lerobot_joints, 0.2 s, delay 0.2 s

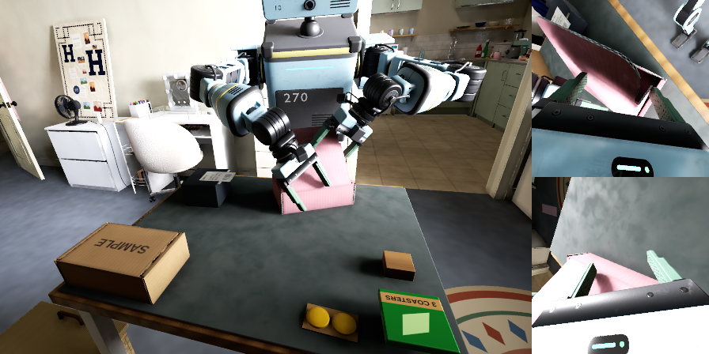R joints 114 17 -106 69 -63 50 1, 604 -6 76, 4 50 -86, 65 -67 -36, 90. L joints 103 37 -82 104 102 -61 85, 478 39 144, -7 -60 -79, -44 73 -52, 110. Torso joints 421. Base. Camera 1214 -50 419, -90 -12 -43, -10 99 -6
{"right_j1.pos": 113.8, "right_j2.pos": 17.1, "right_j3.pos": -106.3, "right_j4.pos": 68.7, "right_j5.pos": -63.5, "right_j6.pos": 50.1, "right_j7.pos": 0.8, "right_grip.pos": 82, "left_j1.pos": 103.3, "left_j2.pos": 37.4, "left_j3.pos": -82.3, "left_j4.pos": 103.5, "left_j5.pos": 102.1, "left_j6.pos": -61.2, "left_j7.pos": 84.7, "left_grip.pos": 100, "t1.pos": 420.9, "forward.pos": 0.0, "left.pos": 0.0, "turn_left.pos": 0.0}

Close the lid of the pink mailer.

{"right_j1.pos": 114.1, "right_j2.pos": 17.2, "right_j3.pos": -102.8, "right_j4.pos": 66.6, "right_j5.pos": -60.7, "right_j6.pos": 57.6, "right_j7.pos": -10.1, "right_grip.pos": 82, "left_j1.pos": 103.2, "left_j2.pos": 37.4, "left_j3.pos": -82.3, "left_j4.pos": 103.5, "left_j5.pos": 102.0, "left_j6.pos": -61.1, "left_j7.pos": 84.7, "left_grip.pos": 100, "t1.pos": 420.9, "forward.pos": -0.1, "left.pos": 0.0, "turn_left.pos": 0.0}
